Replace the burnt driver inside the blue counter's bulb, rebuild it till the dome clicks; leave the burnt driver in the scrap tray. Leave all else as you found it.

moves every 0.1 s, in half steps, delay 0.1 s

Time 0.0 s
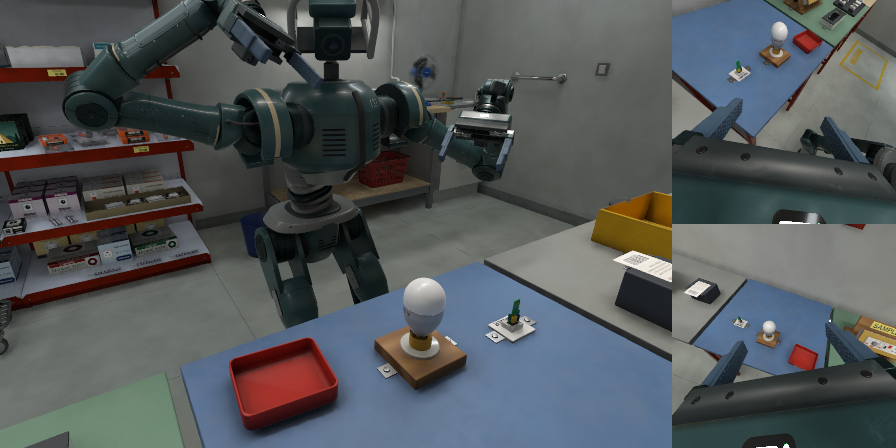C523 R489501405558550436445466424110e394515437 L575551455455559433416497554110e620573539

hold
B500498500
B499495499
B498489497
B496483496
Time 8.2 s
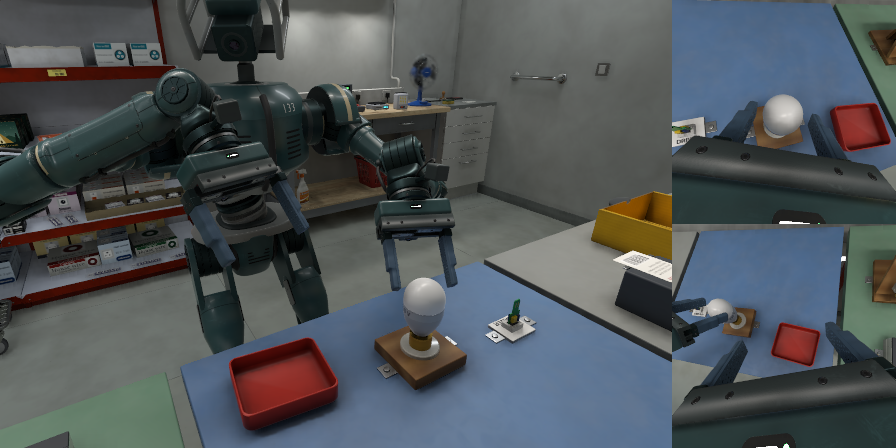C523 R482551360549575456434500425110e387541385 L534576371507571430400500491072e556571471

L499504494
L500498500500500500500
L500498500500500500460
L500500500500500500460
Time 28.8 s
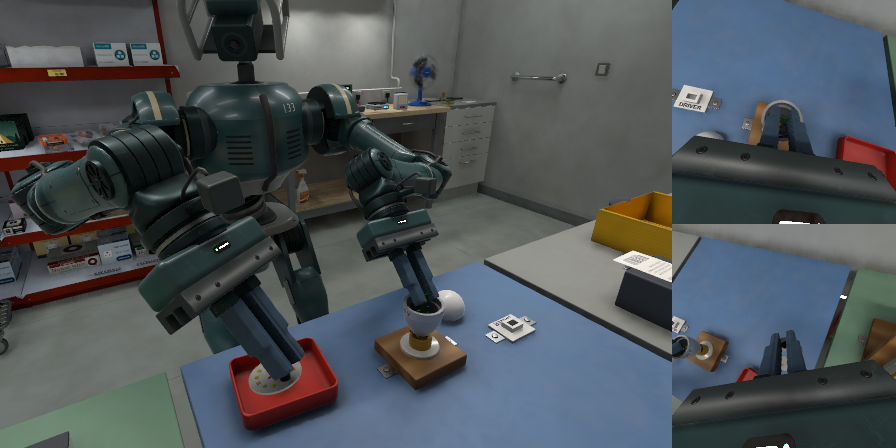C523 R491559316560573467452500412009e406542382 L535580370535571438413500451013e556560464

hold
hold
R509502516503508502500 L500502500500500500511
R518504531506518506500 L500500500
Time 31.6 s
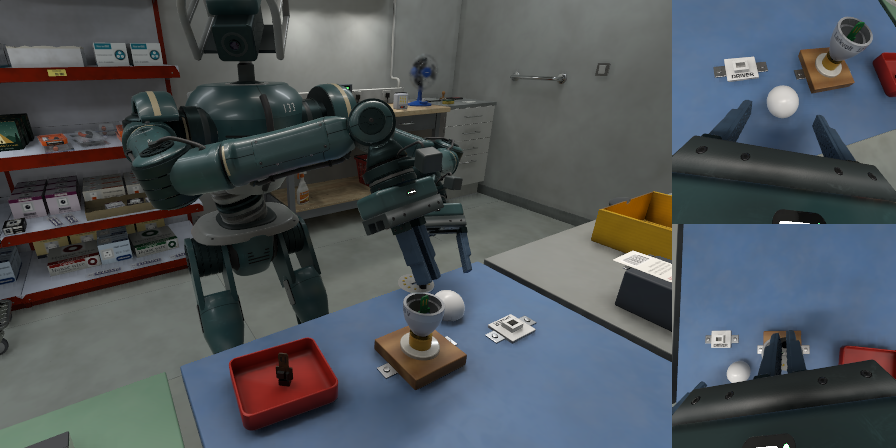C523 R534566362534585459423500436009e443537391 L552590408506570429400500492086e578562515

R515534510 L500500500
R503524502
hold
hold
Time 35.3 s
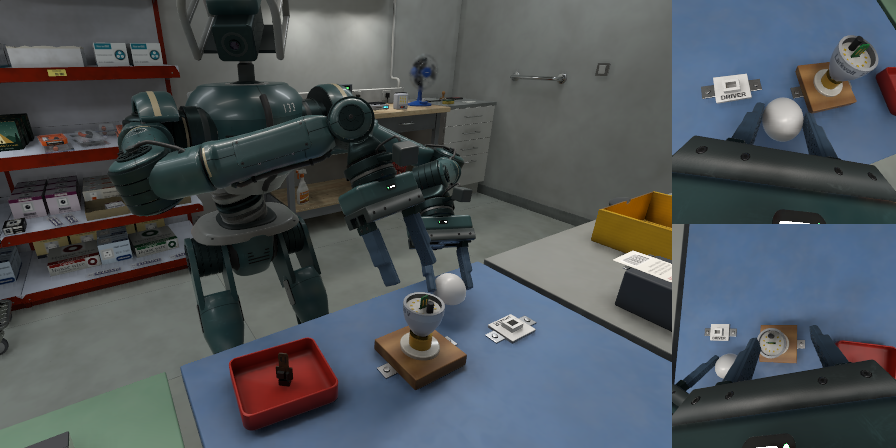C523 R525564364537583458425500434070e436538388 L552589395506570429400500492054e576565504

R390486491496492495500 L473410462
R392486492496492495500 L466420450
R393484490493492496500 L459436439
R393486490493492496500 L452462429
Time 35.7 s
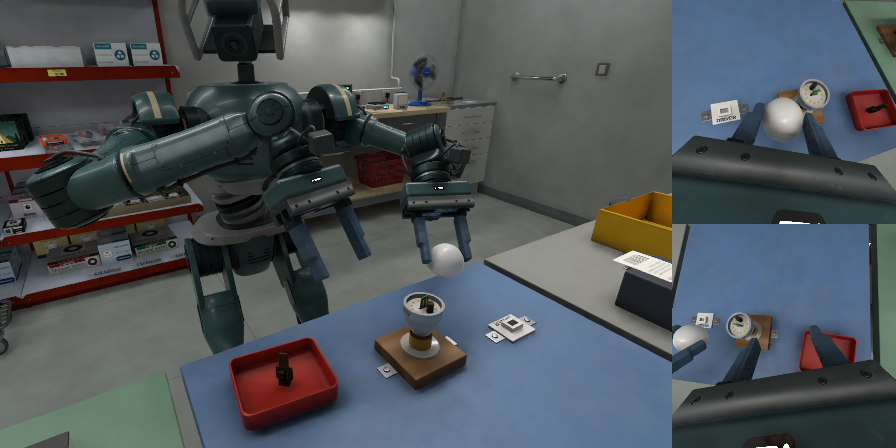C523 R502560362543579457429500430070e411541382 L545571386506571429400500492054e575558491

R396486490496494495500 L447486425
R414488492498494496500 L456506436
R434490494497496498500 L468518452
R465496498 L485532475
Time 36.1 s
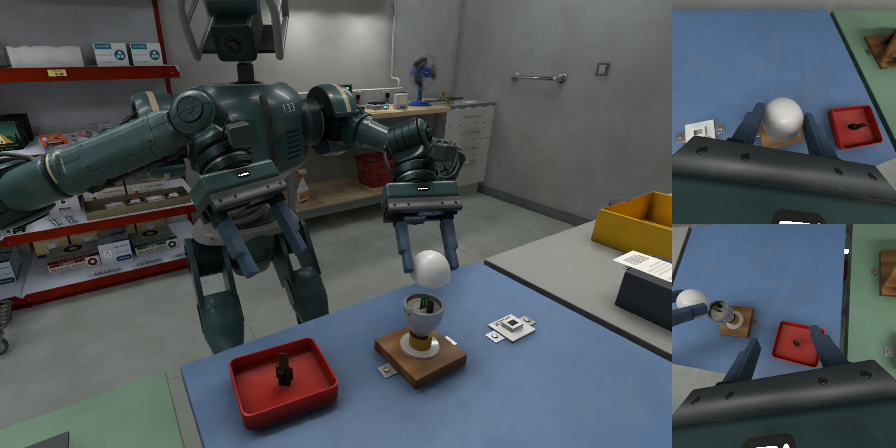C523 R482557360548576456432500426070e388542385 L536569371506571430400500492054e566555474

L494536491
L501524498
R500500500
hold
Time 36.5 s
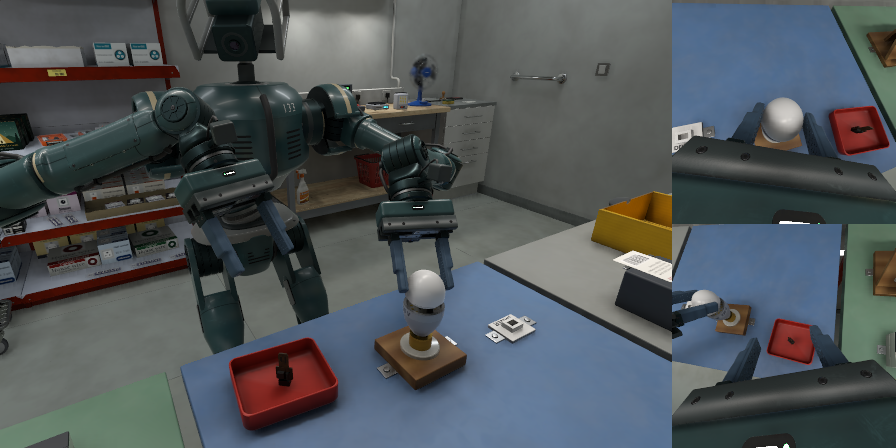C523 R480557360548576456433500426070e383542386 L534575369506570429400500492054e564558472

hold
L502508501
L500514500
L500518500
L500518500
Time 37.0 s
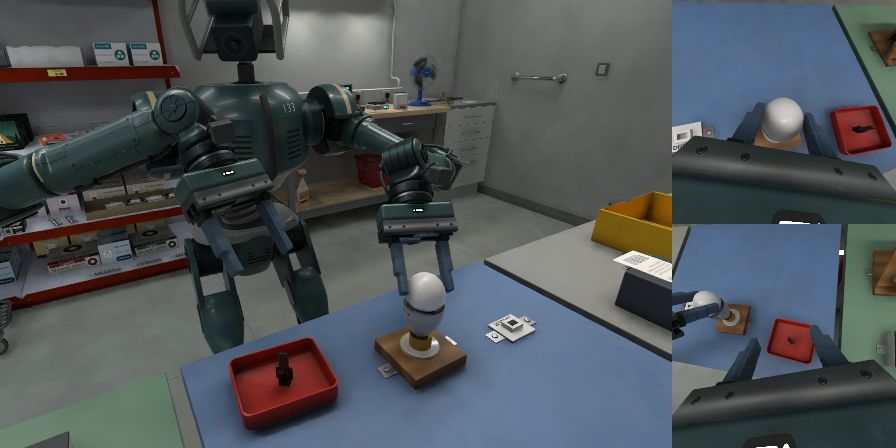C523 R479557360548576456432500426070e383542386 L534576369506570429400500492054e564559472

L500524500
L500534500
L500550500
L502562501
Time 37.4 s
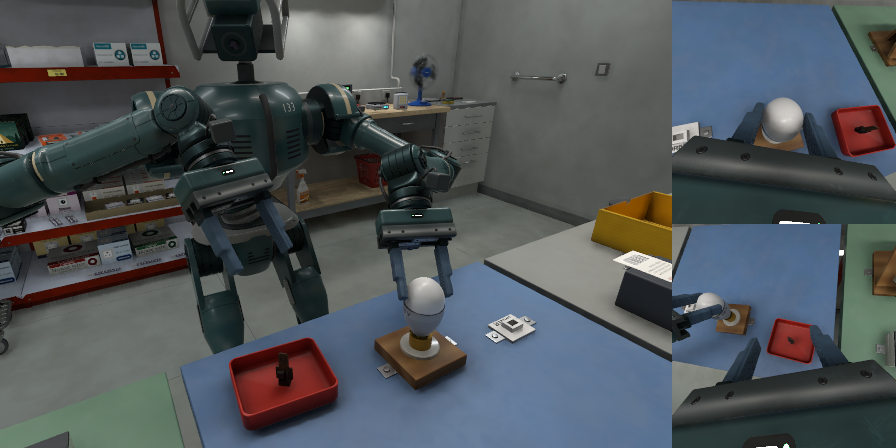C523 R479556360548575455432500426070e383542386 L534578369506569428400500492054e564560473

L502560501
L502554501
hold
L500554500514500500500
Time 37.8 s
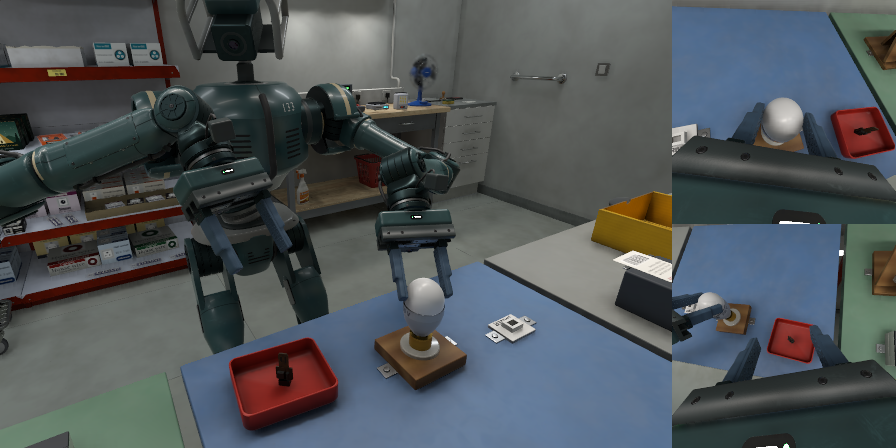C523 R479556360548575455432500426070e383542386 L534578369506566425400500492054e564561475

hold
hold
L500538500
L500524500
L500510500
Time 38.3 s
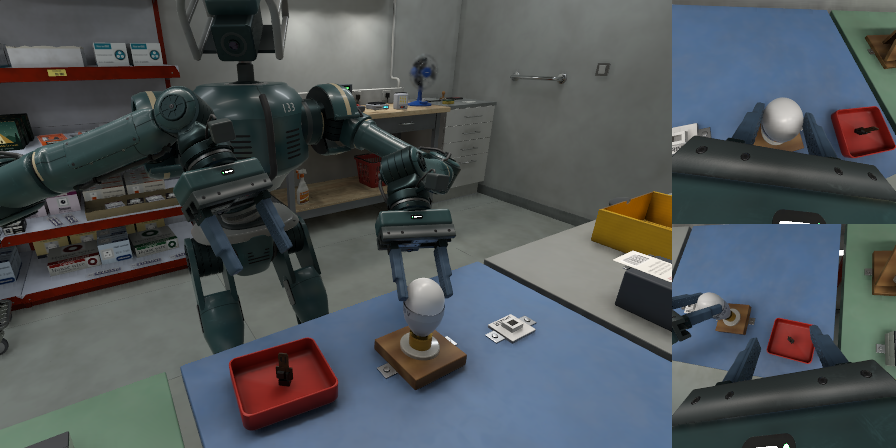C523 R479556360548575455432500426070e383542386 L534578369506568427400500492054e564561474

L500498500
L500496500
hold
hold
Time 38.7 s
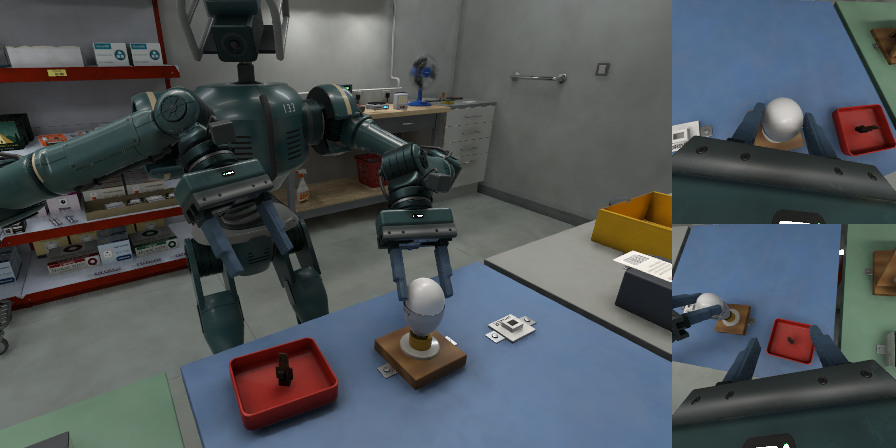C523 R479557360548576456432500426070e383542386 L534578369506571430400500491054e564560473

hold
L499498502500500500536
hold
L499496504
L500496510
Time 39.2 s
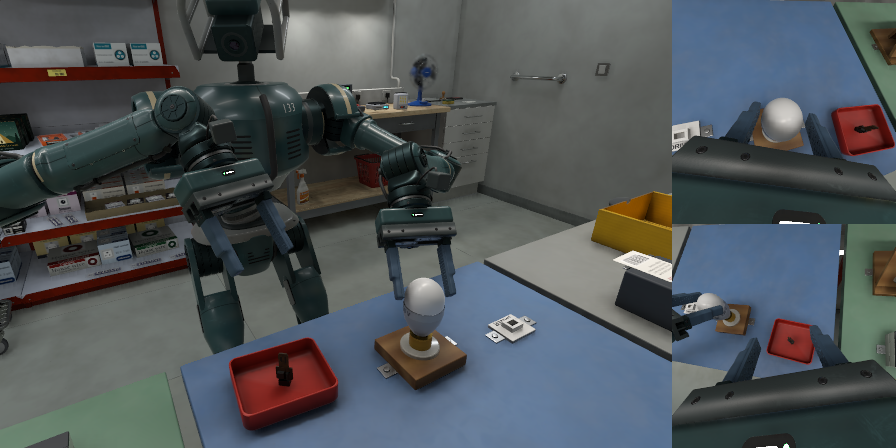C523 R479556360548576456432500426070e383542386 L534577369506571430400500491068e564559472

L500482522
L500466536
L504452555502496501500
L512444568504492501500
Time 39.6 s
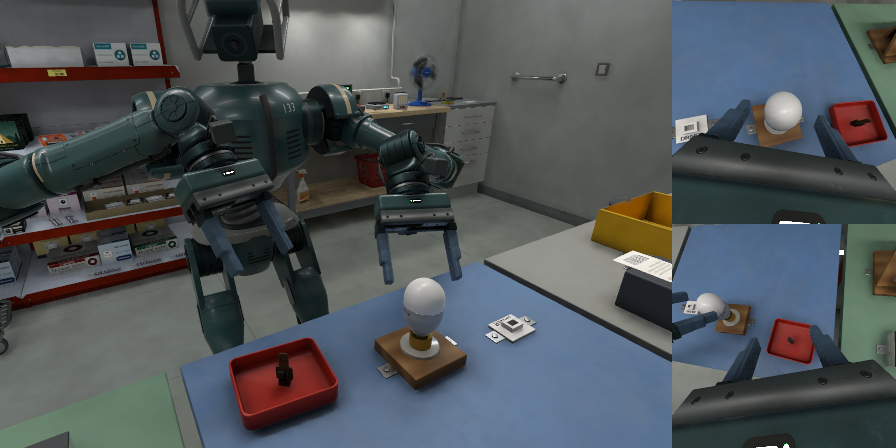C523 R479557360548576456432500426070e383542386 L534572375506571430400500491090e566558475

L521444572507490500500
L527450571509488501500
L526460561508488503500
L520470545506490502500
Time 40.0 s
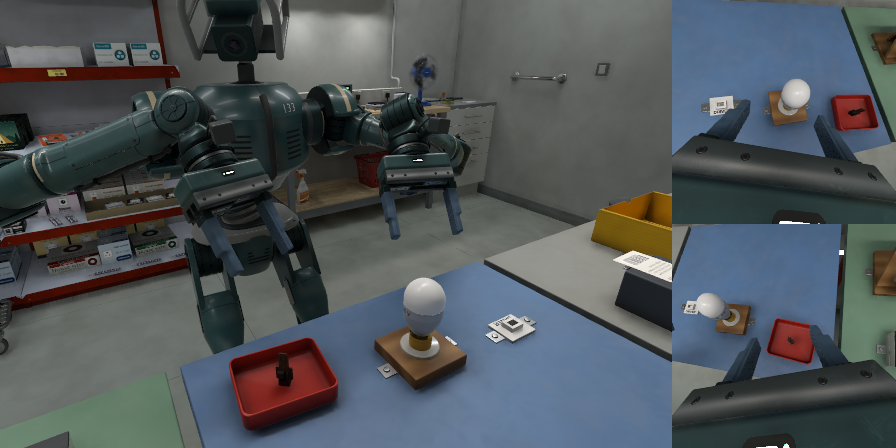C523 R479557360548576456432500426070e383542386 L539561390511574434401500483090e572553481

L512486522504494501500
L504496508
hold
hold
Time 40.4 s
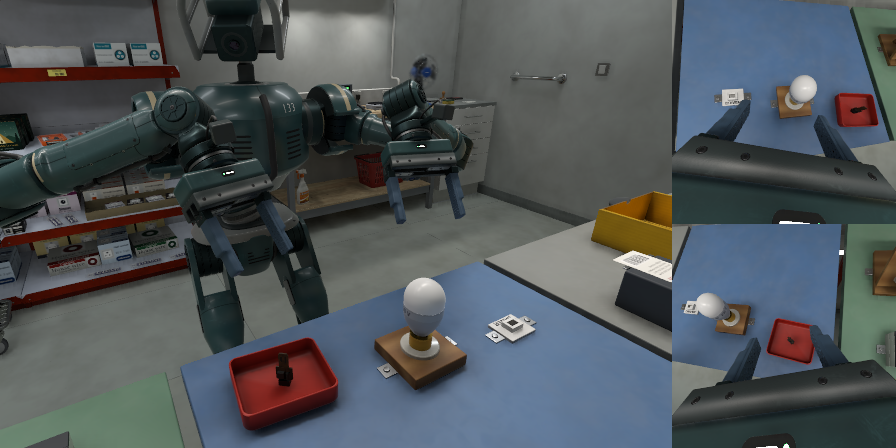C523 R479557360548576456432500426070e383542386 L541558395513575436402500480090e574550484

hold
hold
hold
hold
